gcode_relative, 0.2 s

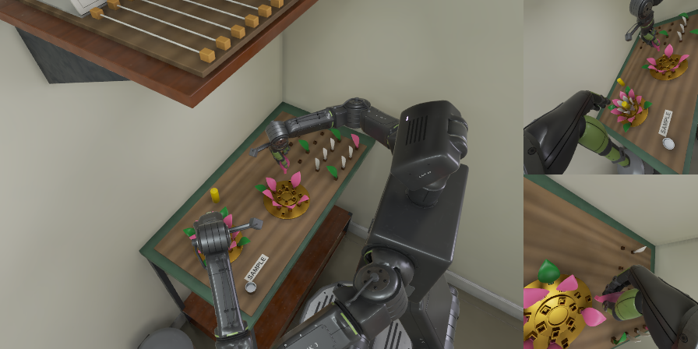R 475 -264 122, -44 0 -90, 70 -63 -34, 3, tips 15 37 124, 24 55 125, 7 54 126, -10 42 56, -22 41 51. L 461 202 310, 0 0 -100, -70 72 0, 96, tips 15 12 123, 21 -106 124, 4 -106 125, -13 -107 122, -28 -104 102. Base. Camera 112 573 1192, 30 -55 -78, -90 -44 -4

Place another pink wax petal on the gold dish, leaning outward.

T1 G91 G1 X-3.8 Y18.0 Z-21.1 A-0.2 B-0.1 C-5.0 S0.0
